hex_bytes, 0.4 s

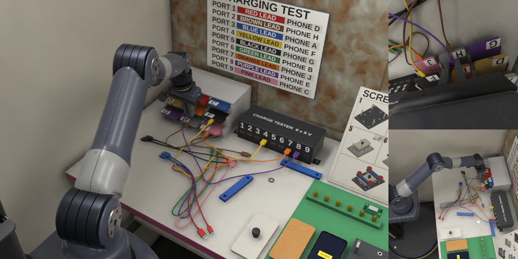R -32 910 1248, 14 97 18, -82 2 57, 11. Base. Camera 980, -1 62 78, 100 2 0

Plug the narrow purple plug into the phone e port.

82A7FA7F9800800800FFF800800800
